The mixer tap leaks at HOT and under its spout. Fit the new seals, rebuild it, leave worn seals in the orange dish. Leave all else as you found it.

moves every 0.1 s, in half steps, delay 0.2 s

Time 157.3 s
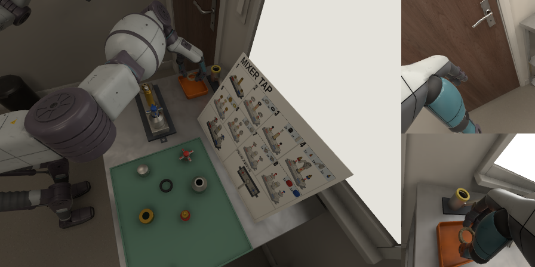C559 R494640405499600500598500478034t521531653i533585654m508585654e442578298 L392603496500600501409500458119t522514652i530370654m506370654e278618491

R496510503502500500500t499510498i500495499m501495499
R493520505
R493534505
R496540503
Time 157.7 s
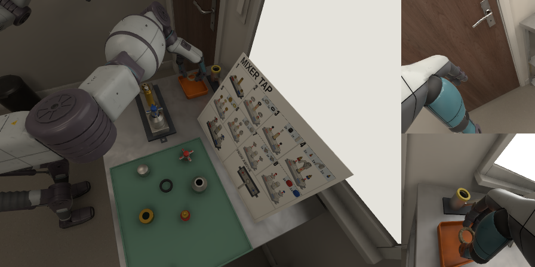C559 R494641405500600501598500478034t521531653i534585654m509585654e442579297 L392603496500600501409500458119t522514652i530370654m506370654e278618491

R500536500
R500524500
R500512500
hold
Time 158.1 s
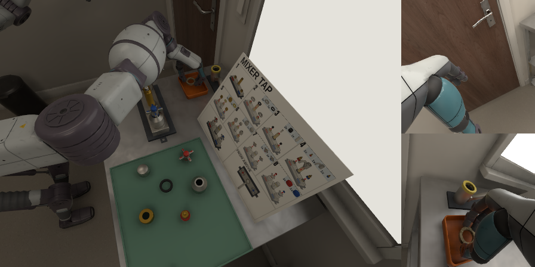C559 R493648406500600501598500478034t520531653i534585654m510586655e443583298 L392603496500600501409500458119t522514652i530370654m506370654e278618491

R500500500
hold
Rt502510498m499494498
Rt501505499i500497499m500497499
R500498500t499500500i500499500m501500500
Rt499500500i500501500m500501500
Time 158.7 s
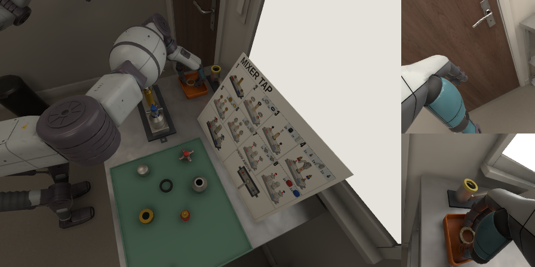C559 R493649406500600501598500478034t520531653i534585654m509586655e443584298 L392603496500600501409500458119t522514652i530370654m506370654e278618491

R500496500t499500500m500501500e498488500
R500492500t500499500i500502500m500501500e498486500
R500482500m500501500e499490496
R498474500t500498500i500502500m500502500e499492496
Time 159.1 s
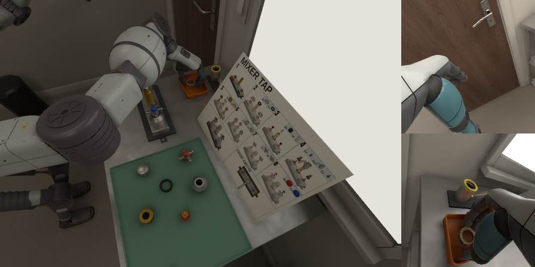C559 R493649405500600501598500478037t520529653i534586654m510587655e442582298 L392603496500600501409500459119t522514652i530370654m506370654e278618491

R500454500e497480496
R502448500t501499500e496472499
R500462498i500501500e496478501
R498482500e498490502
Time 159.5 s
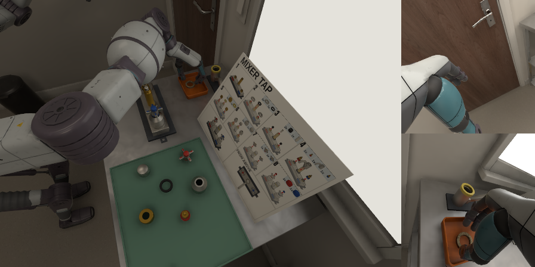C559 R493643406500600501598500478040t520528653i534588654m510589655e442580298 L392603496500600501409500458119t522514652i530370654m506370654e278618491

R500492502t501499500
hold
hold
hold
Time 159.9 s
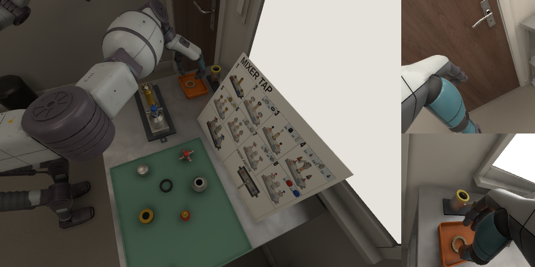C559 R493638405500600501598500478041t521527653i534589654m510589655e442577298 L392603496500600501409500458119t522514652i530370654m506370654e278618491

hold
Rt500496501i498506501m499495497
Rt500484503i495520503m498479484
Rt500470501i495532501m498468463
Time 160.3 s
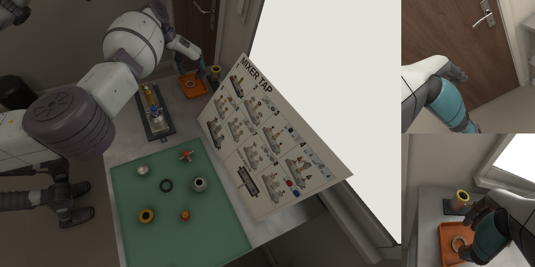C559 R493638405500600501598500478042t521527653i534589654m510589655e442577298 L392603496500600501409500458119t522514652i530370654m506370654e278618491

Rt500467498i491528498m499473453
Rt501476496i493520495m501488463
Ri494509497m501498477
Rm501499489
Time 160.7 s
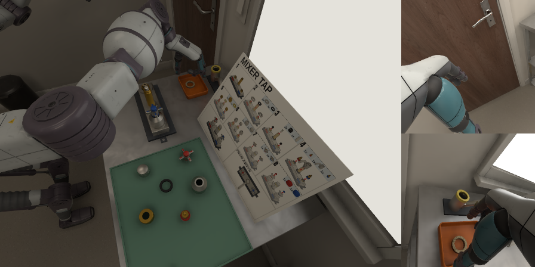C559 R493638405500600501598500478070t521498655i528620656m507557617e442577298 L392603496500600501409500458119t522514652i530370654m506370654e278618491

Rm500500494
Rm500500498
Rt500502501i500496501
R493494497500496500500t500509502i500490502
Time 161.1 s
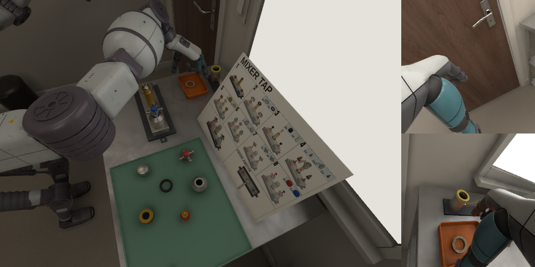C559 R493638405500600501598500478085t522486652i522629653m508554593e442577298 L392603496500600501409500458119t522514652i530370654m506370654e278618491

R483486493500492500500t500513501i500488501
R463470486500486498500t500513500i500489500
R440456477500478498500t499510500i499490500
R422444470500470500500t499510500i499490500e501466429
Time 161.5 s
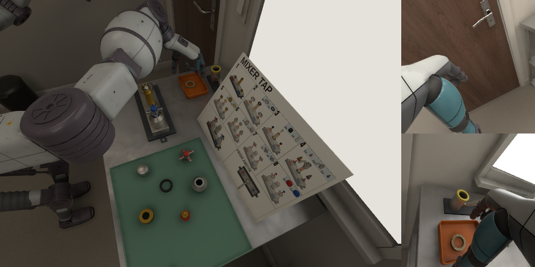C559 R491636405500600501598500482068t522497654i522617655m508554593e442577296 L392603496500600501409500459119t522514652i530370654m506370654e278618491

R416440465500466500500t500510500i500490500e499464427
R414436465500466500500t500511500i500489500e495460428
R414440465500466500500t500511500i500489500e493468432
R414438467500466502500t500510500i500489500e492470434
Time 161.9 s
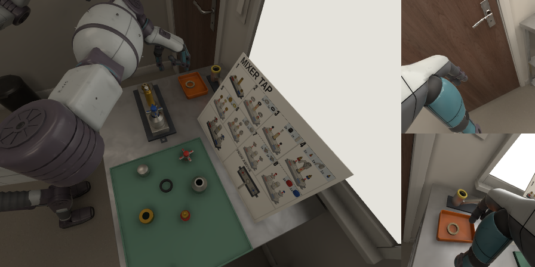C559 R475625399502600501600498502049t521510653i521604654m508554593e442570283 L392603496500600501409500458119t522514652i530370654m506370654e278618491

R412444465498466502500t500509500i501490500e492478436
R418462468498468502500t500509500i501489500e492482447
R429482473498472500500t500509500i500495500
R446508480498480502500t500509500i500495500
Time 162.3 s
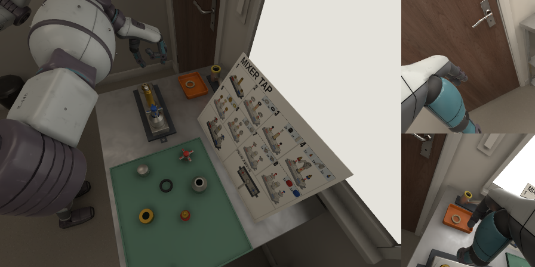C559 R458613392503600502597497526030t521522653i522591655m508554593e441565270 L392603496500600501409500459119t522514652i530370654m506370654e278618491

R464526487500488502500t501500500
R483552493t501503499i501492499m500500498
R493580497t500501500i500498500m501500500e509538495
R500592500t500502500i500499500m500500501e510542500
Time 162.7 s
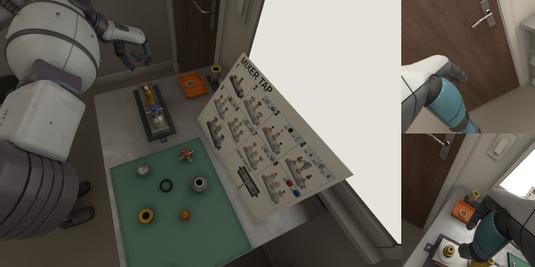C559 R448615388503600502593497538020t522529653i523585655m508554593e440565262 L392603496500600501409500459119t522514652i530370654m506370654e278618491

R500588500t500506499i501496499m500500499e509538503
R502566500t500502500i500501500m499500500
R500544500t500502500i500498500
R500522500t499499501i499503501m500500501
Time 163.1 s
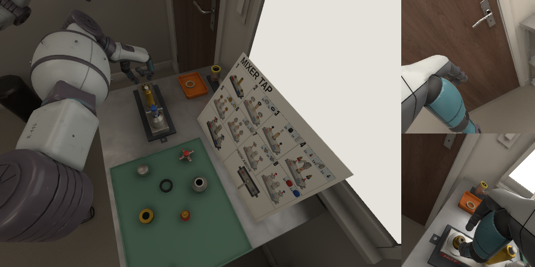C559 R448634388502600502593497537013t522534653i524580654m508554592e442574262 L392603496500600501409500458119t522514652i530370654m506370654e278618491

hold
R500502500
Ri500501500
hold
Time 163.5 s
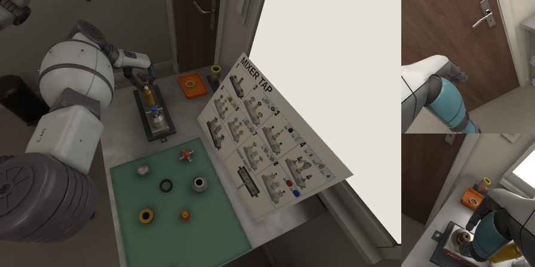C559 R447637388502600502593497537015t521533654i523583655m509554593e443576262 L392603496500600501409500458119t522514652i530370654m506370654e278618491

Rt500504500i500497500
Rt500507500i500495500
Ri500495500
Rt500506500i501494500
Rt500506500i501495500
Rt500501500i501494500
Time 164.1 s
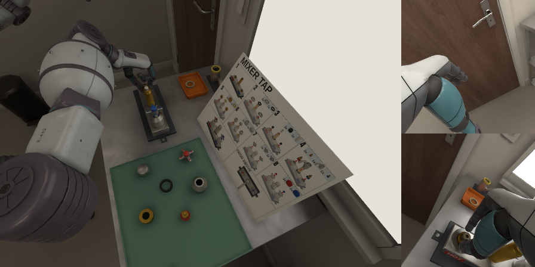C559 R447637388502600502593497537007t521539654i523578655m508554593e443576262 L392603496500600501409500458119t522514652i530370654m506370654e278618491

Rt500504499i500497499
Rt501508497i501494497m500500497
Rt501512496i501492497m500499496
hold
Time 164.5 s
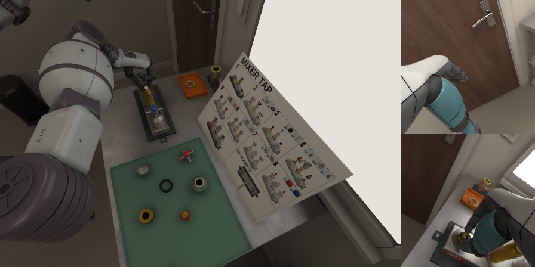C559 R447637388502600502593497537005t521539654i524575656m508554593e443576262 L392603496500600501409500458119t522514652i530370654m506370654e278618491

Rt501508498i501492498m500500496
Rt501504499i501495499m500500496
Rt501503500m500500496
Rt501503499m500500497
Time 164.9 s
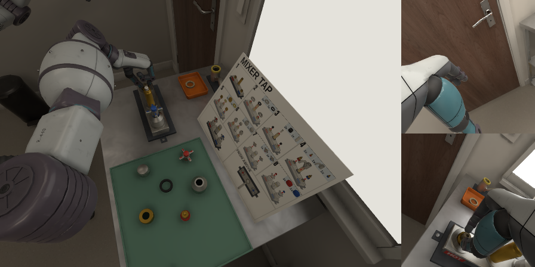C559 R447637388502600502593497537002t521542653i524576655m509554588e443576262 L392603496500600501409500458119t522514652i530370654m506370654e278618491

Rt501504499i500496499m500501498
hold
R500498500
R500496500
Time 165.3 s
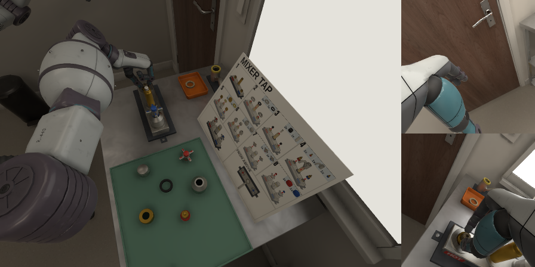C559 R447637388502600502593497537004t521541653i524576655m509555584e443576262 L392603496500600501409500458119t522514652i530370654m506370654e278618491

R500488500
R500476500
R502456500
R506434501e493466495
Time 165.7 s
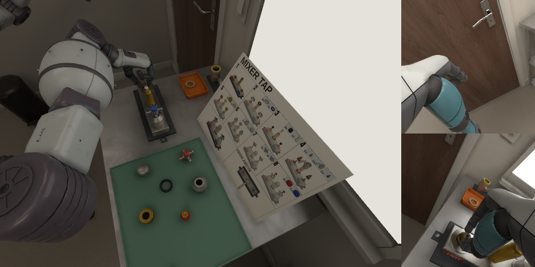C559 R447636388502600502593497537004t521541653i524576655m509555583e443576262 L392603496500600501409500458119t522514652i530370654m506370654e278618491

R525432502e491462497
R547448505498500502500
R574476509
R597502511e503510506
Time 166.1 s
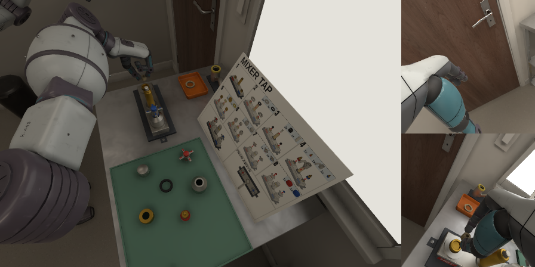C559 R449624388502600502593497537004t521541653i524576655m509555583e441570262 L392603496500600501409500459119t522514652i530370654m506370654e278618491

R609526511i501495499e506522511
R609542511500500500500t501506498i501494498e508530511
R605554512t501507498i501493498m500500498e508536515
R603554512500498500500t501508498i501492498m500501497e509538519
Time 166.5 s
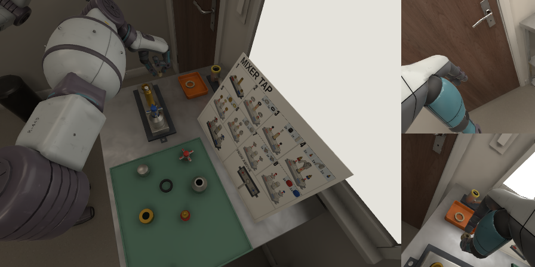C559 R467623390501600501593499538004t521541653i524576655m509555583e442571263 L392603496500600501409500458119t522514652i530370654m506370654e278618491

R595554511i501492498e508536523 Le500500500
R586548509500500498500t501509498i501491497m500501498e505528521
R566532508m500500498
R541526504
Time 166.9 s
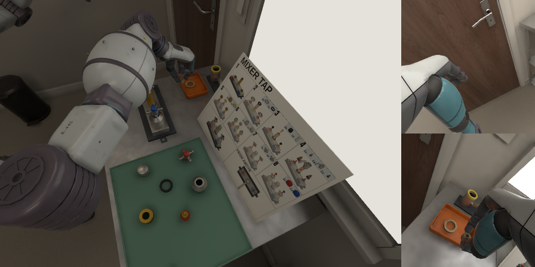C559 R487634392499600500592501538004t521541653i524576655m509556581e444579267 L392604496499600501409500459119t522514652i530370654m506370654e279619491

R521516503
Rt501508498i501493498
R500502500500500500500t501505499i501496499
Rt500504499m500500502
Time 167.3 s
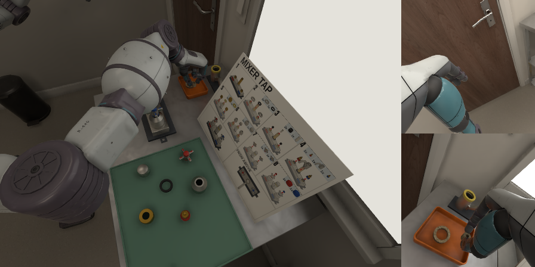C559 R498639393500600500592500538004t521541653i524575655m509556579e444581271 L392603496500600501409500458119t522514652i530370654m506370654e278618491

Rm500499503
R500504500i500496499m500499504
R500514500t501504499
R500524498502502498500
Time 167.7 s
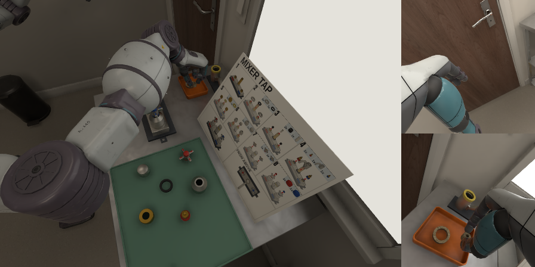C559 R498639393499600500592501538004t521541653i524576655m509555581e444582271 L392603496500600501409500458119t522514652i530370654m506370654e278618491

R500536498
R500540500
R502534500
R500522500e502506502
